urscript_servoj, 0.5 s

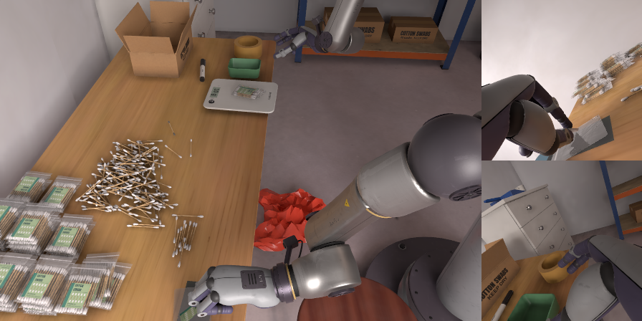R joints 39 77 83 10 -63 53, 552 -610 106, 87 -6 -48, -6 -100 1, 89, tips 16 -1 137, 27 104 138, 5 104 138, -11 30 88. L joints 10 100 65 5 -66 -21, 697 250 32, 63 12 -76, -75 -14 -64, 0, tips 18 -43 137, 23 -58 139, 6 -36 95, -11 -28 80. Camera 593 578 695, 6 -73 -68, -100 -6 -1
servoj([0.6866, 1.3373, 1.4556, 0.1706, -1.0920, 0.9287]) # right
rq_move(41) # right
set_thumb([0.016, -0.001, 0.137]) # right
set_index([0.027, 0.104, 0.138]) # right
set_middle([0.005, 0.104, 0.138]) # right
set_ring([-0.011, 0.030, 0.088]) # right
servoj([0.1776, 1.7380, 1.1382, 0.0821, -1.1588, -0.3698]) # left
rq_move(255) # left
set_thumb([0.018, -0.043, 0.137]) # left
set_index([0.023, -0.058, 0.139]) # left
set_middle([0.006, -0.036, 0.095]) # left
set_ring([-0.011, -0.028, 0.080]) # left

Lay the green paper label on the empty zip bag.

rq_move(40) # right
servoj([0.1736, 1.6994, 1.2771, 0.0831, -1.2587, -0.3618]) # left
set_thumb([0.017, -0.035, 0.137]) # left
set_index([0.024, -0.068, 0.137]) # left
set_middle([0.005, -0.037, 0.099]) # left
set_ring([-0.011, -0.031, 0.088]) # left
